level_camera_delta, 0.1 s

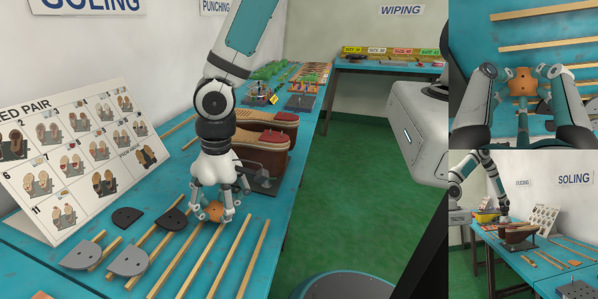R -18 372 416, 0 100 0, -99 0 -10, 49, tips 0 -32 145, 32 -10 146, 20 26 146, -20 26 146, -32 -11 147. Base. Camera 1209, 0 48 88, 100 1 0

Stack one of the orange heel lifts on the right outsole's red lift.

R500496500500500500485t500500501i494502498m496497499r503496498l507503498 B500500500
